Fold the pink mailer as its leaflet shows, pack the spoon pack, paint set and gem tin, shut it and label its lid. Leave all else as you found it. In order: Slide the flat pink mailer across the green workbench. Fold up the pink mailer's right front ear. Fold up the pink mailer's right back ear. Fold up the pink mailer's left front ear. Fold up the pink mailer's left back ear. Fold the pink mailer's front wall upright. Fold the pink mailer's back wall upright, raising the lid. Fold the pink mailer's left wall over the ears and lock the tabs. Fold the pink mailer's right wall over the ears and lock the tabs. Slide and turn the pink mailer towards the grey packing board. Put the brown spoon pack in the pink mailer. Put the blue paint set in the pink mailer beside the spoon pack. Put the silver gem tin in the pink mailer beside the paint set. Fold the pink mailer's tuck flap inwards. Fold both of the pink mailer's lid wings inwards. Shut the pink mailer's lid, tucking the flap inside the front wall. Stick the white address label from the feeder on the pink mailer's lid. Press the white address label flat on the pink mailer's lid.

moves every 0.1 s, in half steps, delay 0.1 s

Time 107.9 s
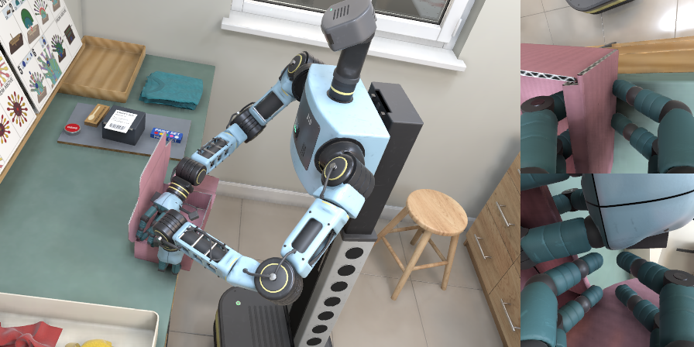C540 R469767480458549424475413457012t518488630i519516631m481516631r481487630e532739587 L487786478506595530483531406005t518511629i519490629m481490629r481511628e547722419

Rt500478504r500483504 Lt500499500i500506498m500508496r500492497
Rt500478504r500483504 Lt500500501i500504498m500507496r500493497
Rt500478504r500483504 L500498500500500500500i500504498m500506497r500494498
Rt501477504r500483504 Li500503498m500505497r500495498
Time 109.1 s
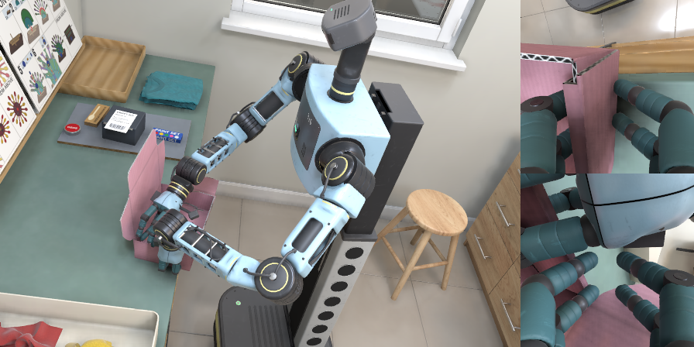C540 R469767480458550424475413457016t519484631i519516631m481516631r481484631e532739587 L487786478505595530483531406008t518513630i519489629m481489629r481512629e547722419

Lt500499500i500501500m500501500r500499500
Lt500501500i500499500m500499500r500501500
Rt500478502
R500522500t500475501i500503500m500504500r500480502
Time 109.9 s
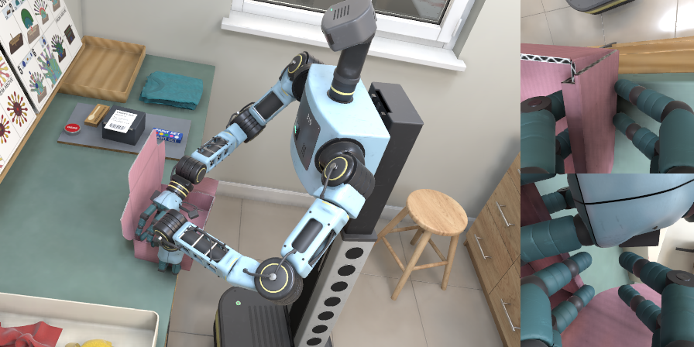C540 R468764479458550424475413457031t519472632i519519631m481519631r481474632e531739587 L487786478506595531483531406011t518514630i519487629m481487629r481513629e547722419

R527470549502492501500i500506500
R546478579503486499500t499491499i500503500m500503500r500497499 L503498502497500501500t500502500i500499500m500499500r500501500
R563484605505480499500t500518498i500486495m500486495r500526495 L504498505487500502500
R573484619505476499500t500537493i500469486m500469486r500546485 L505496510476502504500t500504500i500497500m500497500r500504500
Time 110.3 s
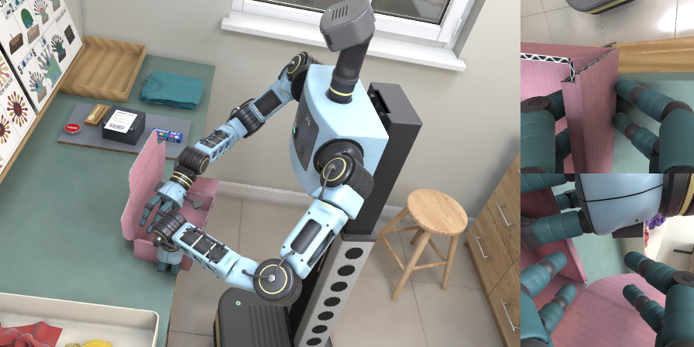C540 R473761489462551423477414454051t519456631i519523631m481523631r481462632e533737600 L487786478506595530483530406013t518515630i519486629m481486629r481513629e547722419

R578484626505474499500t500502500i500504501m500504501r500501499 L507494511471500506500r500503500
R577484628504474498500t500492502i500522504m500522504 L505494510468500507500t500505500i500495500m500496500r500504500
R572486629502472497500 L505496510468500507500t500505501i500494501m500495501r500505501
R563490631499472497500 L504496509468500507500t500504501i500494502m500494502r500506502
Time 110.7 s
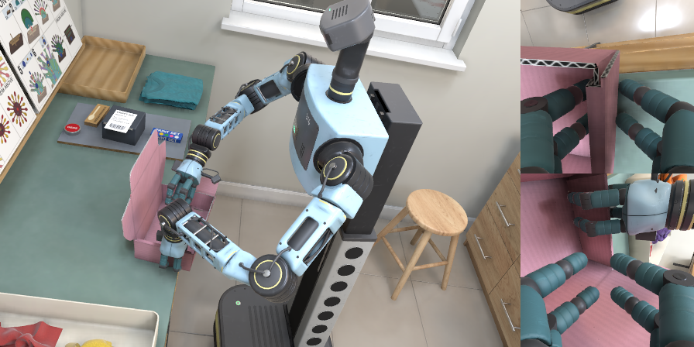C540 R487758511474554420484416448037t519468631i519522630m481522630r481474630e539724625 L488785479502599512482513402021t518520630i519482629m481483629r481517629e543722422

R550494638492470498500 L505498508479500504500t500503501r500505502
R539500645486470501500i500503500r500498500 L502498504489500503500i500497501m500496501r500504501
R528500647480468502500
R525500645477468503500
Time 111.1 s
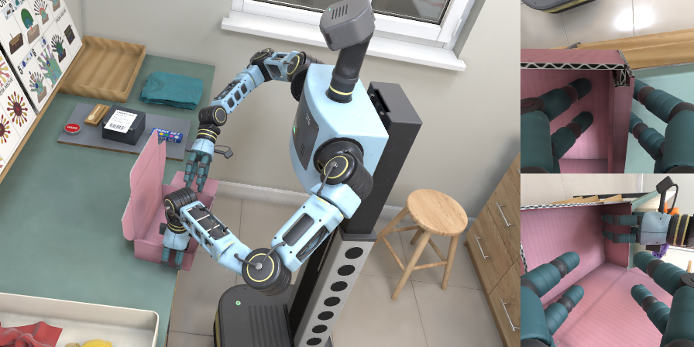C540 R496758536489551415492414450049t519467631i519532631m481532631r481468631e548705642 L488785480500600500482500402030t518523631i519477631m481477631r481523631e541722425

R528504640477470503500 Li500499500
R534510630476474504500
R534518602479486504500
R535524574485498502500
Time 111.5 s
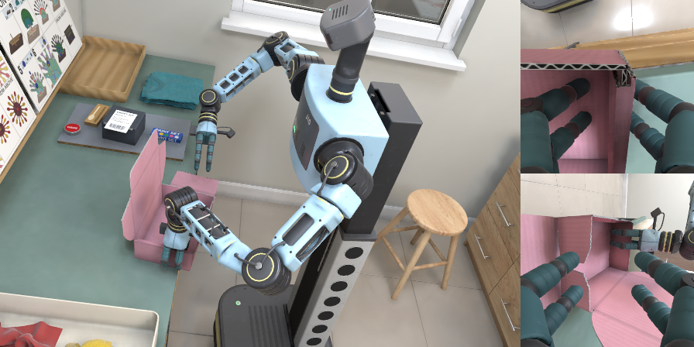C540 R502759563503538407501407462049t519467631i519533631m481533631r481467631e554695646 L488785480500600500482500402031t518523631i519476631m481476631r481524631e541722425

R534528556490506501500
R535530547493508500500e514492504
R540536550491510499500e534514502
R550550560488512500500e557536499
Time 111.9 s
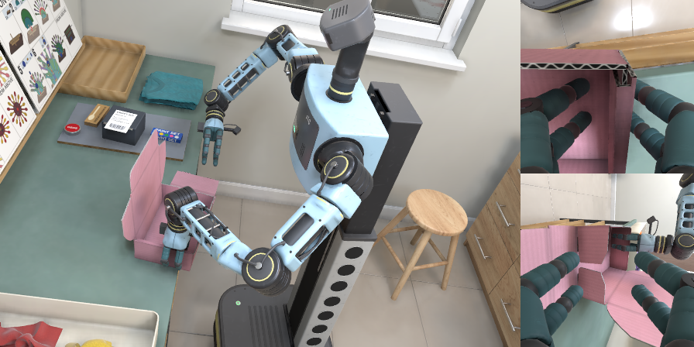C540 R508765572499532405500405468049t519467631i519533631m481533631r481467631e557693647 L488785480500600500482500402031t518523631i519476631m481476631r481524631e541722425

R557556569488516500500e569546495
R552552564490514501500e569548490
R542538546491512499500e557542487
R525522524e534528490
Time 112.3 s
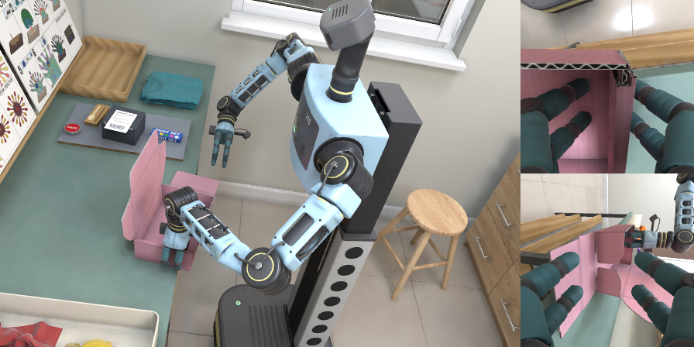C540 R516774584490525404498403475049t519467631i519533631m481533631r481467631e569701646 L488785480500600500482500402031t518523631i519476631m481476631r481524631e541722425

R512510507
hold
hold
hold
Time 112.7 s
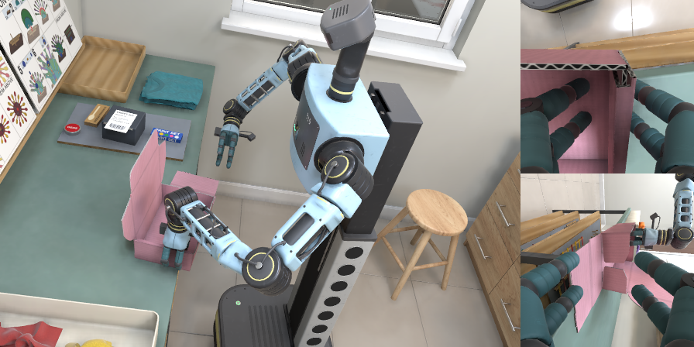C540 R517775585490524404497403476049t519467631i519533631m481533631r481467631e571702645 L488785480500600500482500402031t518523631i519476631m481476631r481524631e541722425

hold
hold
R502498497 L502500497
hold
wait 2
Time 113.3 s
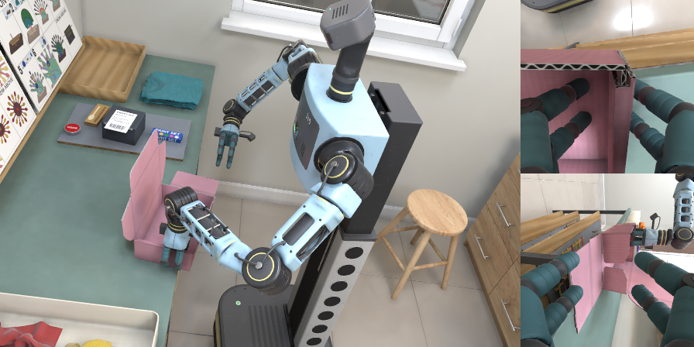C540 R517775585490524404497403476049t519467631i519533631m481533631r481467631e571702645 L488785480500600500482500402031t518523631i519476631m481476631r481524631e541722425

R498532499502506501500e519540484 L504516498
R493568500502512501500e534580462 L504530498
R488610500504520500500e543620432 L504528498
R484634500505524499500e531632409
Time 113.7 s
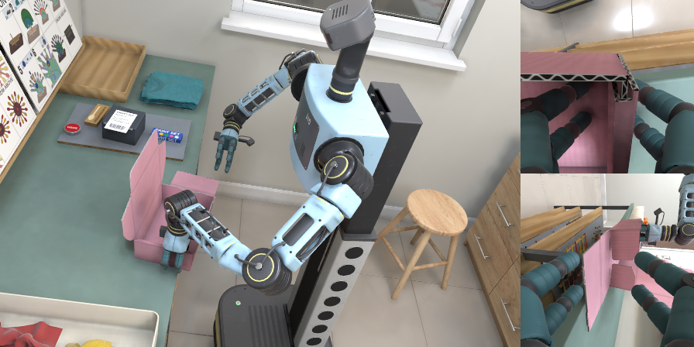C540 R516785585484525404496403476049t519467631i519533631m481533631r481467631e576714639 L488788480500600501482500402030t518524631i519477630m481477630r481524631e541723425

R484638495505526499500e510618406
R485622491505524499500 Li500498501m500498501
R479576476505516499500
R472532462 Lm500497501
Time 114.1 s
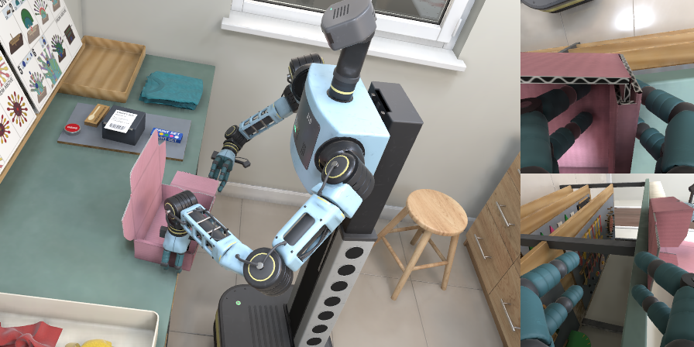C540 R512807583471526408492403475049t519467631i519533631m481533631r481467631e575733624 L488788480500600501482501402030t518524631i519477630m481477630r481524631e542723425

R467500454 Li500497502
R467484454 Lm500497502
R476452467508500498500
R486420480514498497500e527440560 Li500497502m500497502
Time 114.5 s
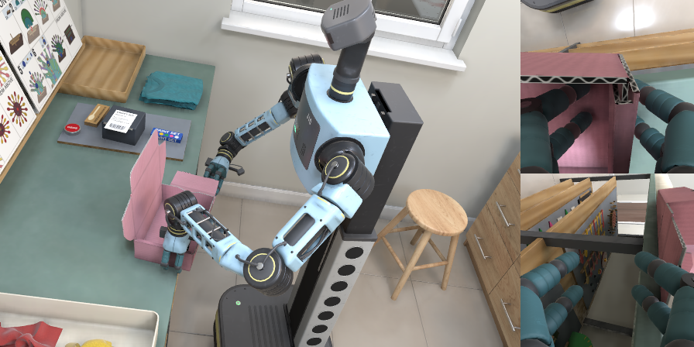C540 R507805576470528409491404473049t519467631i519533631m481533631r481467631e575733624 L488788480500600501482501402030t518524631i519477631m481477631r481524631e542723425

R496398484520494493500
R496392479527492490500
R495396469534490490500 Lm500496501
R491402460537488489500e435368577 Li500496502
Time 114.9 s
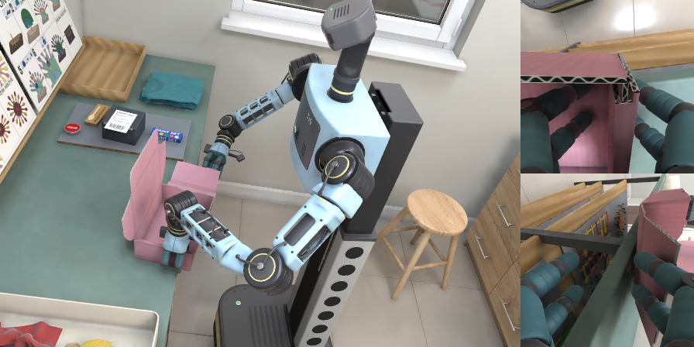C540 R506787574476545414488411457049t519467631i519532631m481533631r481467631e576715639 L488788480500600501482501402030t518524631i519477631m481477631r481524631e542723425

R489412444538488490500
R491422434538488490500i500502500
R492436432536488491500 Lm500495501
R490448436533490492500 Li500495502
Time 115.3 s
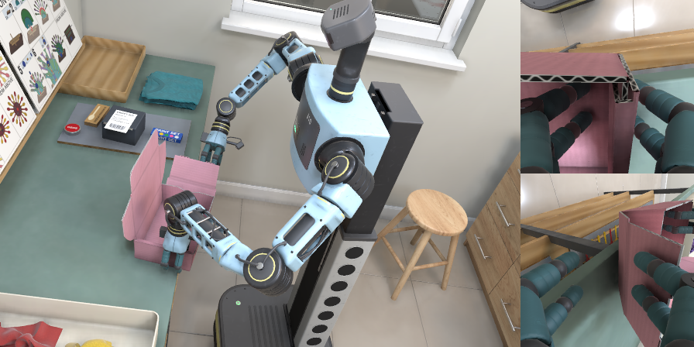C540 R504773563486566426487425435049t519467631i519532631m481533631r481467631e558694647 L488788480500600501482501402030t518524631i519477631m481477631r481524631e542723425

R488460439532494493500i500502501
R486468442528500496500
R489480461520502498500m500501500
hold
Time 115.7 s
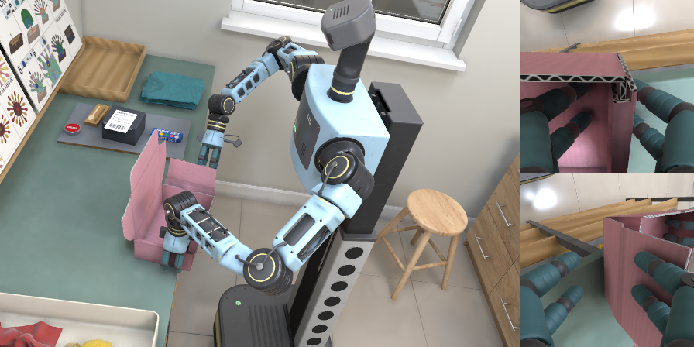C540 R502768554490578438486437423049t519467631i519533631m481533631r481467631e555704644 L488788480500600501482501402031t518524631i519476631m481476631r481524631e542723425

R497498493i500502500
hold
Lm500495501
hold
hold
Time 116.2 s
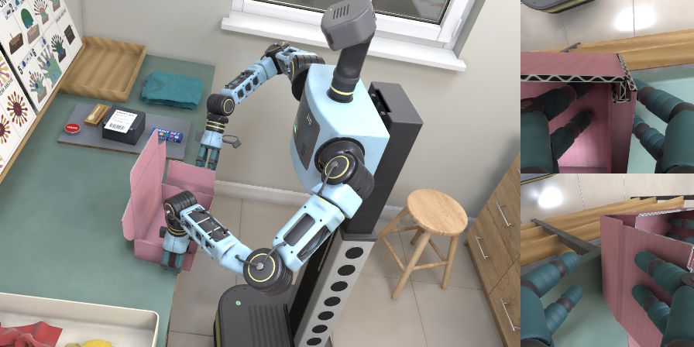C540 R502767553490579439486438423050t519467631i519533631m481533631r481467631e555705643 L488788480500600501482501402031t518524631i519476631m481476631r481524631e542723425

hold
Li500495501
R499500497
hold
Ri500502499 Li500495502m500495502
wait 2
R497494477
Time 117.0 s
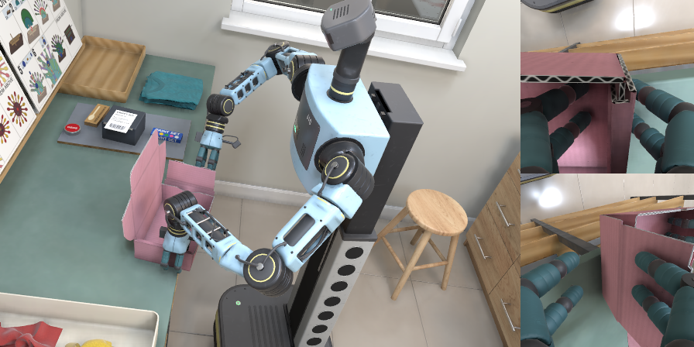C540 R502768553490579439486438423050t519467631i519533631m481533631r481467631e555705643 L488788480500600501482501402031t518524631i519476631m481476631r481524631e542723425

R493488456t500498500i500503500m500502500r500498500
R493492442
R491500441t500497500i500505501m500505500r500497500
R492514444i500505501
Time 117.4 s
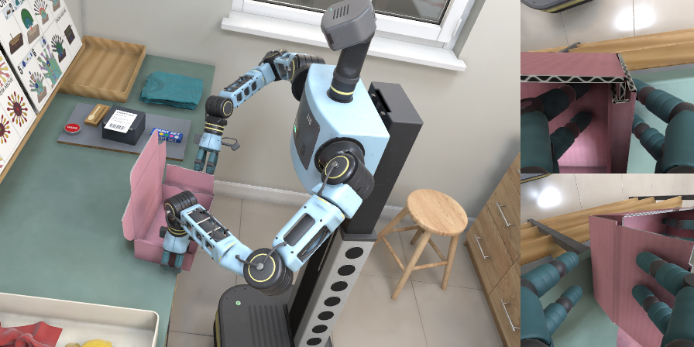C540 R500767545490579439486438423054t519465631i519535630m481534631r481466631e553715638 L488788480500600501482501402031t518524631i519476631m481476631r481524631e542723425

R492524451t500500499i500503501m500503500r500499500 Lm500495501
R495526462t500501500
R498524473499500502500i500501500m500501500
R498524480t500507500i500489499m500489499r500511499
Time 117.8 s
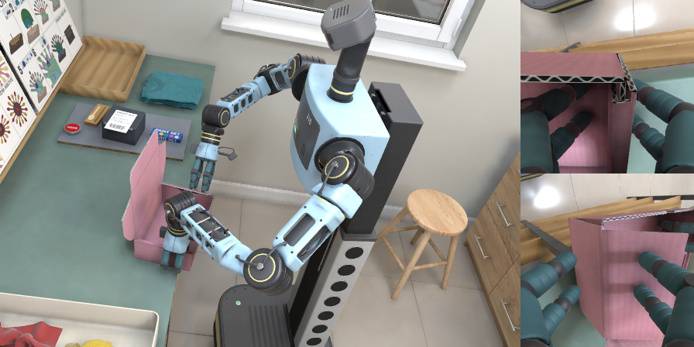C540 R499770538490579439486438423056t519465631i519537631m481535631r481465631e551723632 L488788480500600501482501402031t518524631i519476631m481476631r481524631e542723425

R499522483503500499500t500515497i500475495m500477495r500524495
R500522484521500496500t500525492i500461486m500462486r500538486
R498522487542500492500t500527490i500460482m500460482r500538483
R498518487552500491500t500491503i500513504m500513504r500488504 Li500495501
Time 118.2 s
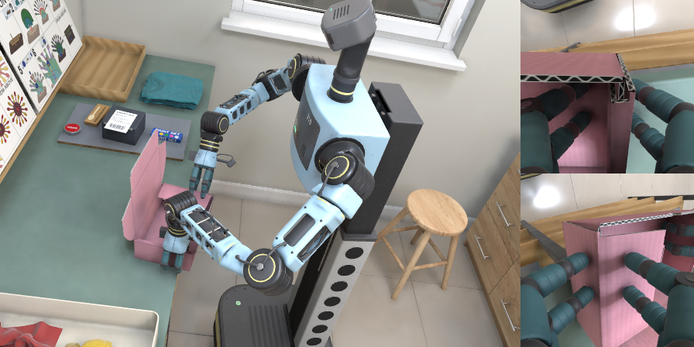C540 R499774536490582444485443419013t519483627i519513626m481513626r481483627e548727627 L488788480500600501482501402031t518524631i519476631m481476631r481524631e542723425

R497518486552500491500t500486505i500521507m500521507
R497522486549500492500t500484505i500524507m500524507r500483505
R496520491547502491500t500496502i500515504m500515504r500492502 L501512498
R499522497545502492500t500502500m500508502r500501500 Li500494502
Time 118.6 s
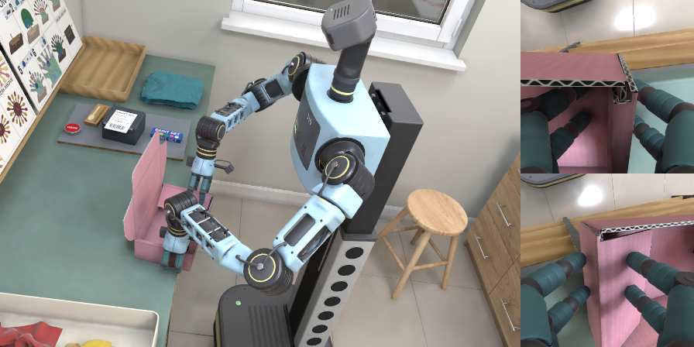C540 R499778534496597475483475405047t519470632i519533632m481533632r481470632e537732615 L488788479500600502482501402032t518524631i519475631m481475631r481524631e542723425

R501528498539500493500t500502499i500503500m500503500r500503499
R500534500526500495500t500506498i500488497m500488497r500511497 Lm500497501
R500536500513500498500i500486497m500486497 Li500495502
R502528504500500500500i500487497m500487497r500508498
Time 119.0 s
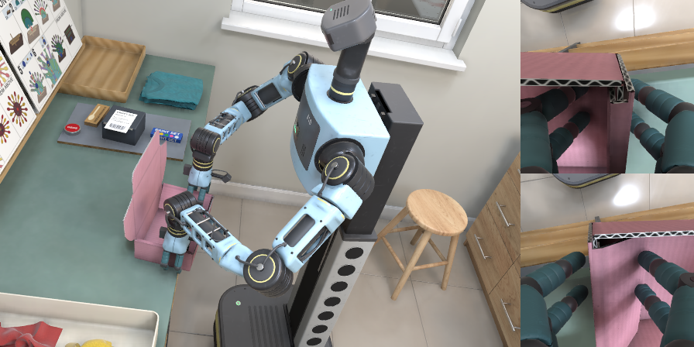C540 R499782534499600492482492402040t519475631i519531632m481531631r481476631e533734607 L488788479500600502482502402032t518524631i519475631m481475631r481524631e542723425

R503516507492500502500t500504499i500490498m500490498r500506499
R505508508487500502500t500505500i500492499m500492499r500507499 Lm500498501
R506506506486500503500t500505499i500492498m500492498r500508498
R504504505486500503500t500506499i500491498m500491498r500509498 Li500495502
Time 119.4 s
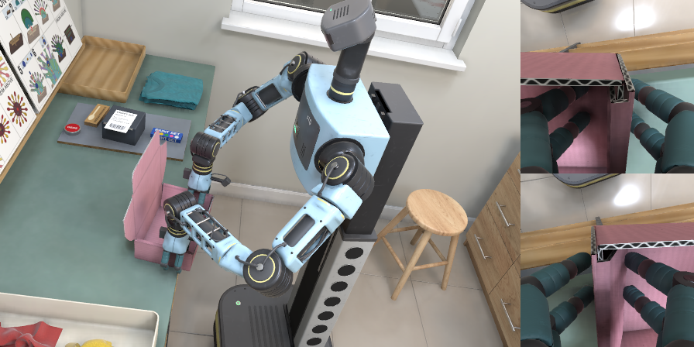C540 R499785535498599488482487402025t519480630i519521630m481522630r481482629e536734610 L488788480500600502482502402031t518524631i519476631m481475631r481524631e542723425

R504504505486500503500t500506498i500489497m500489497r500510497
R504502505487500502500i500488497m500488497r500511497
R506502506487498502500t500505498i500487496m500487496r500511496
R506502506487498502500t500505498i500485495m500485495r500512496
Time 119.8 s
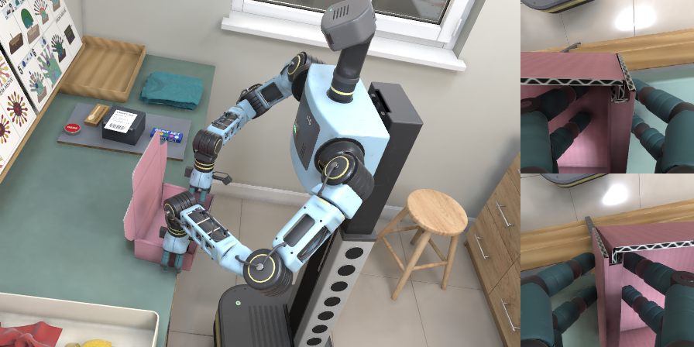C540 R499785536496598479482478404021t519484629i519521630m481521630r481484629e539733614 L488788480500600502482502402031t518524631i519476631m481475631r481524631e542723425

R506502506487500502500t500506499i500484495m500484495r500513496 Lm500498501
R505502508487500502500t500506499i500482494m500483494
R505500508487500502500i500480493m500481493r500514495
R505500508487498502500t500506497i500478491m500479491r500514494 Lm500499501
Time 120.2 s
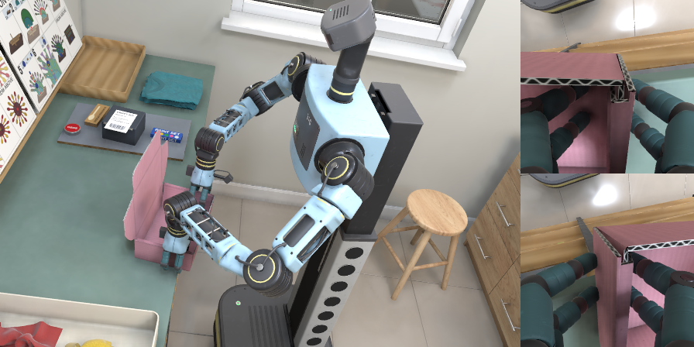C540 R500785536495596472482472406020t519485629i519521631m481521630r481486629e541732618 L488788480500600502482502402031t518524631i519476631m481475631r481524631e542723425

R505500508487498502500t500507498i500477490m500477491r500515494
R503500507487498502500t500507498i500478490m500478491r500516494
R503500507489500503500t500507498r500517493 Lm500500501
Rt500506497i500482491m500483492r500516492
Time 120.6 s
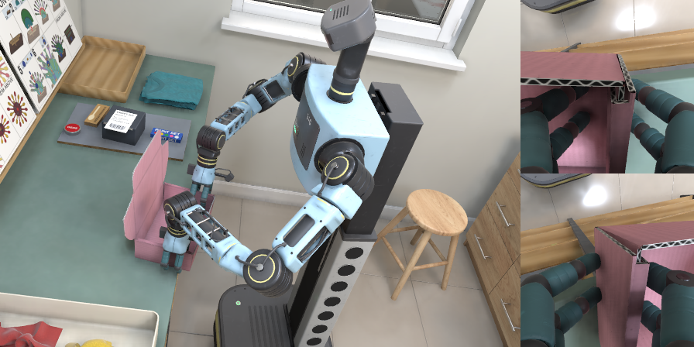C540 R500786537494594466483465408006t519489628i519512628m481511628r481490628e544731621 L488788480500600502482502402031t518524631i519476631m481475631r481524631e542723425

Rt500511496i500481491m500482491r500521490
Ri500480490m500480490r500522490 Lm500500501
Rt500511496i500478489m500479489r500522489 Li500495501
Rt500511495i500476488m500477488r500522488
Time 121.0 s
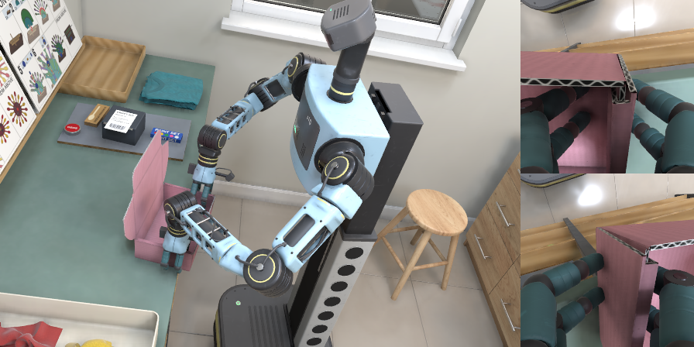C540 R500786537493593464483463409005t519491628i519512628m481512628r481491628e545730622 L488788480500600502482502402031t518524631i519476631m481475631r481524631e542723425

R500498500i500475486m500476486r500523486
Rt500512494i500474485m500475485r500524486 Lm500500501
Rt500513494i500473484m500474485r500525485 L501510498t500501500i500494501r500501500
R500498500504498498500t500513493i500472483m500473483r500526484 L501500498
R501498498511498497500t500514493i500471482m500472483r500527483 L502484497t500501500i500493501m500499501
Rt500515492i500471481m500471482r500528482 L502444497t500501500r500501500e488478488
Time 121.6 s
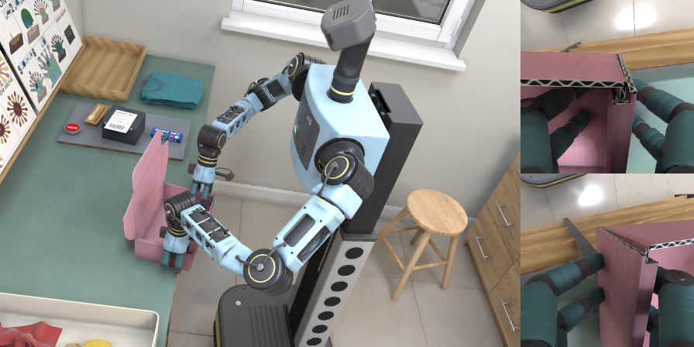C540 R500786537494594467483466407004t519491628i519511629m481512628r481491628e543731621 L488787480500600501482501402036t518524631i519472632m481475632r481524631e542722425

Ri500470481m500470481r500529481 L503404499t500499500i500502500m500501499r500499500
Rt500516491i500470480m500470480r500530480 L503380499t500499500i500505499
R502498501500500500500t500517491i500469479m500469479r500531479 L502376504501500498500t500495500i500508499m500508499r500495500
R502500501t500518490i500468478m500468478r500531478 L498390522516496496500t500495500i500507499m500506500
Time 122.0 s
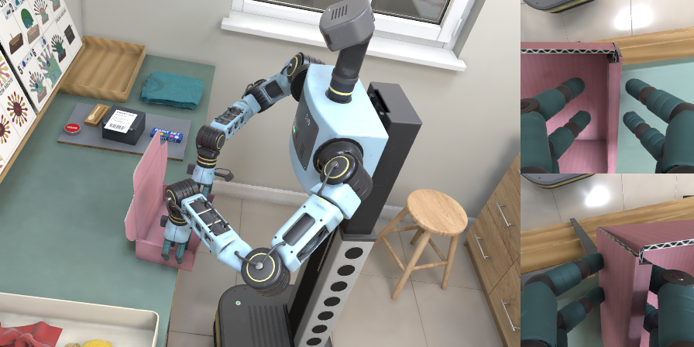C540 R500786537495595469483468407004t519491628i519511628m481511628r481492628e543731620 L489769479499600501482501402032t518523631i519475631m481477631r481523631e539716421

Ri500467477m500467477r500532477 L493414547538494495500t500495500i500506500m500505500r500496500
Rt500519489i500467476m500466476r500533476 L489446577562488493500t500495500i500505500m500504500r500496500
Ri500466475m500466475r500533475 L487472599584484492500i500505500r500496500
Rt500520488i500465474m500465474r500534474 L485490615597480490500t500497499i500505499m500506499r500495499
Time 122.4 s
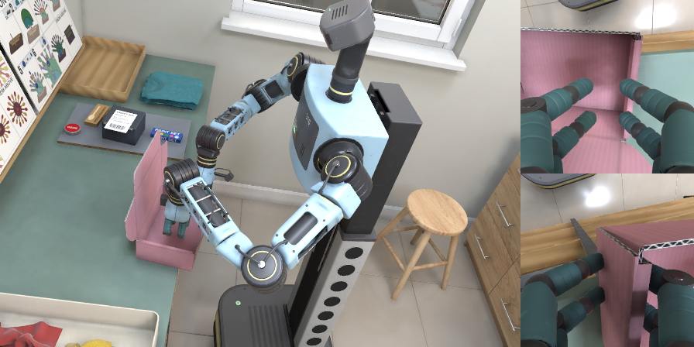C540 R500786537495595469483469407003t519491628i519511628m481511628r481492628e543731620 L487758489502597526487526404020t518517631i519481631m481482631r481519631e540718421

Ri500464472m500464472r500535473 L483498621596478492500t500490496i500515495m500516494r500486495
L484508628578478495500t500501500i500501500m500499500r500499500
L485518638556478501500t500503501m500496501
L487524646540480503500
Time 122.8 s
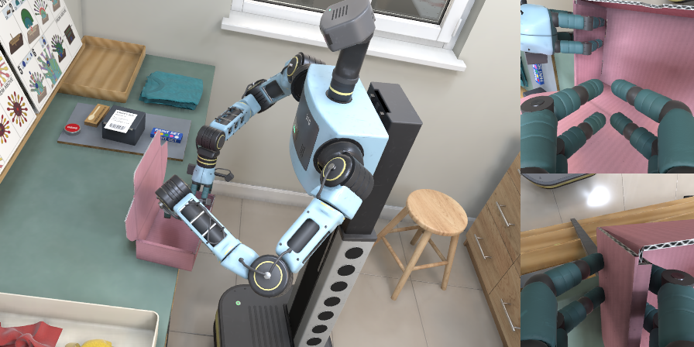C540 R500786537495595469483469407003t519491628i519511628m481511628r481492628e543731620 L484758512500571571500571429008t518513630i519488629m481490629r481511629e545729429

L490526645535482504500
L494524627528484503500r500502501
L496520600522486502500
L498512562515490502500
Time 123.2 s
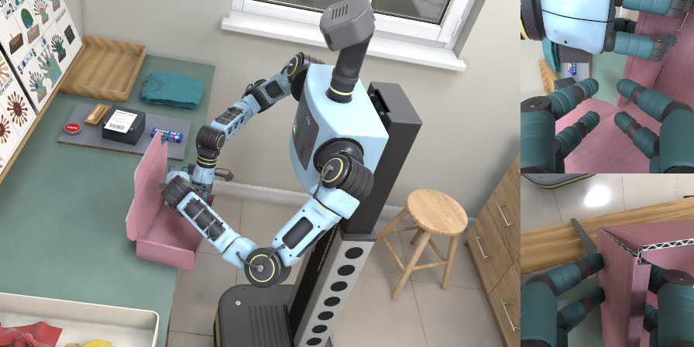C540 R500786537495595469483469407003t519491628i519511628m481511628r481492628e543731620 L482762537492555583506583445016t518516631i519484631m481485631r481516631e545736443

hold
hold
hold
L503498499
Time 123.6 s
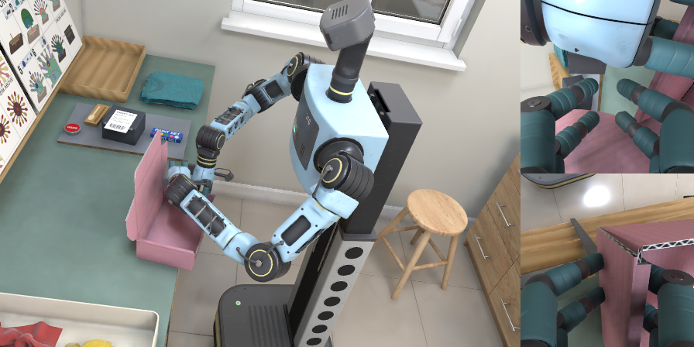C540 R500786537495595469483469407003t519491628i519511628m481511628r481492628e543731620 L481763543489551585507586449016t518516631i519484631m481485631r481516631e545737446

hold
hold
R503498499
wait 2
R503498499 L502514501
L503530502
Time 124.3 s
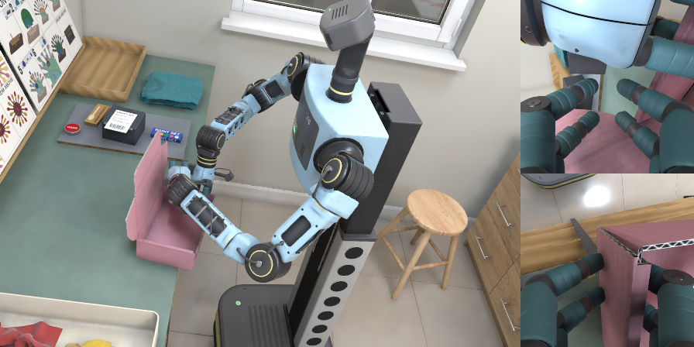C540 R500786537495595469483469407003t519491628i519511628m481511628r481492628e543731620 L481763543489551585507586449016t518516631i519484631m481485631r481516631e545737446

L503538499
L502536497
L500526496
Lt500505502
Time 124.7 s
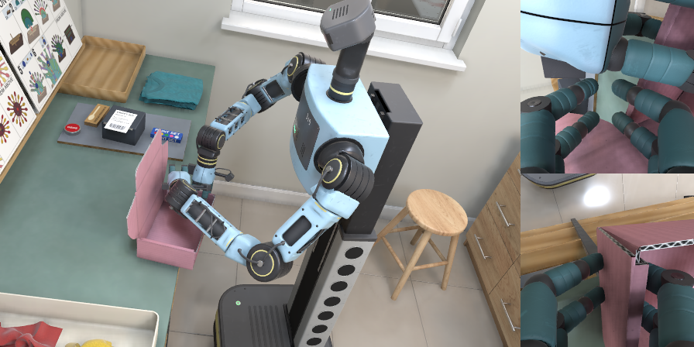C540 R500786538495595469483469407003t519491628i519511628m481511628r481492628e543731620 L481768543489551585507586450008t519508628i519484631m481485631r481509629e546738447

Lt500509503r500507502
Lt500512504r500510503
Lt500514505r500511503
L500512500499500502500t500516505r500513503
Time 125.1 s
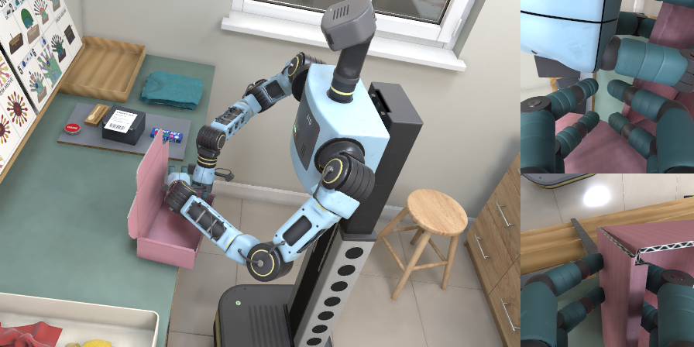C540 R500786538495595469483469407003t519491628i519511628m481511628r481492628e543731620 L481768543489551585507586449008t519508628i519484631m481485631r481509629e546738447

Lt500517505r500514504
Rt500519489i500466474m500465473r500533475 Lt500518505r500515504
Rt500514494i500472482m500471481r500527483 Lt499519505r500516504
Rt500508497i500479488m500478487r500520489 Lt499520505r500516504
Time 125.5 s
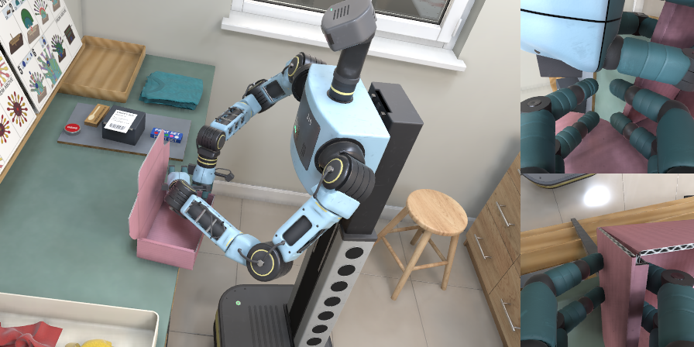C540 R500786538495595469483469407004t519491628i519511628m481511628r481492628e543731620 L481768543489552585507586449010t519510629i519484631m481485631r481512629e546738447

Rt500504499i500485492m500484491r500514493 Lt499521505r500517504
Rt500502500i500489495m500488494r500511496 Lt499522505r500517504
Rt500501500i500491496m500490495r500509496 Lr500518504
Rt500500501i500493496m500492496r500507497 L502518501t499522504r500518504
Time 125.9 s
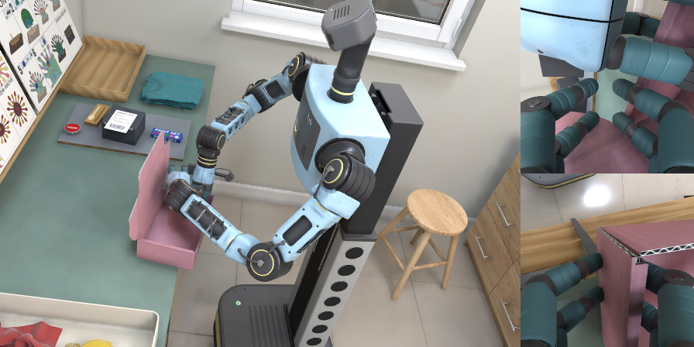C540 R500786537495595469483469407006t519490629i519511629m481512629r481491629e543731620 L481768543489552585507586449012t519513630i519484631m481485631r481514630e546738447

Ri500494497m500493497r500506498 Lt499522504
Rt500499500i500495497m500494497r500505498 Lt499522504r500518504
Ri500496498m500495498
Rr500505499 Lt499522503
Ri500497499m500496498r500504499
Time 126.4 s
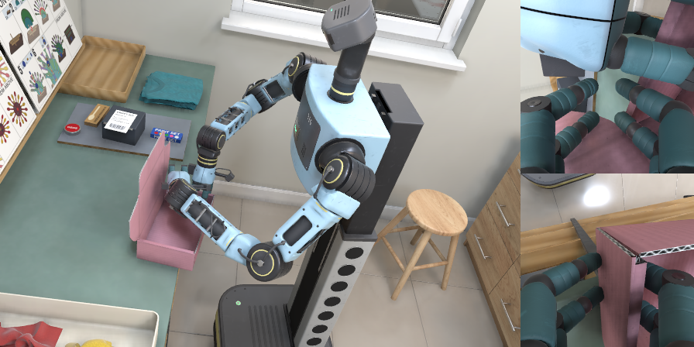C540 R501785537494595469483468407008t519488629i519512629m481513629r481489629e543731620 L481767543488551585507586449015t519516631i519484631m481485631r481516631e546738447

Lr500517504
Lr500517504
Ri500498499m500497499r500503499 L503520499t499525502i500497500m500496500r500521503
Rt500499500i500499499m500498499r500502499 L503510499t499526502
Rt500499501i500500499m500499500r500501500 L502496501i500497500r500522502
R502500501497500501500t500499500i500501500m500501500 L501480498t500524501
Rr500501500 L502466489t500524500i500496500m500496500r500521501
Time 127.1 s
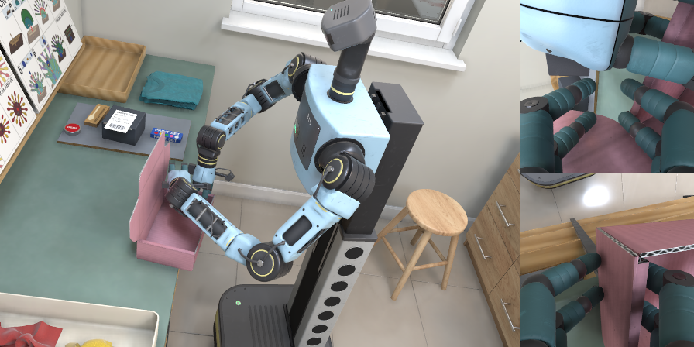C540 R500785537495595469483468407011t519487630i519514629m481514629r481489629e543731620 L481766543489551585507586449026t518524632i519481631m481481631r481523632e545738446

Rr500499500 L505464456490508501500t500520499i500495500m500495500r500518500
R501498498r500499500 L511472420476516502500t500514498i500496500m500496500r500510499
Rr500498500 L513478389464522502500t500491499i500503499m500503499r500488498
R503498499497500501500t500496501i500503501m500502501r500495501 L515482369455526501500t500483499r500483498
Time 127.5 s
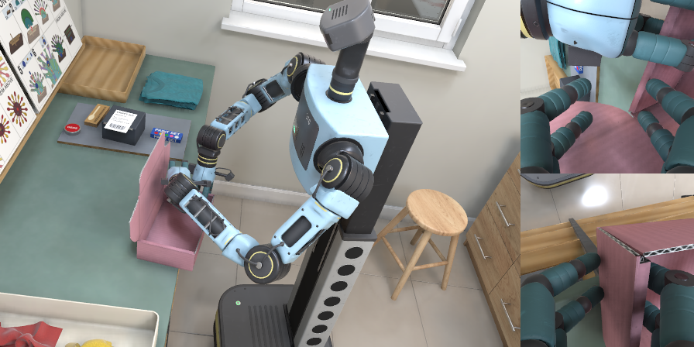C540 R500786538494594468483467407012t519487629i519515629m481515630r481489629e543731621 L482761534493559580504581441052t518545631i519477631m481477631r481541632e544733438

Rt500494502i500505502m500504502r500493502 L517482359453530500500t500495500i500499500m500499500r500498499
Rt500493502i500507502m500506502r500491502 L517482356451532501500t500495500i500495501m500496501r500494500
R499500497514500497500t500495501m500505501 L517486359444528499500t500495500r500496500
R495500492534500495500t500497500m500504500 L519494364436522501500t500495500r500495500
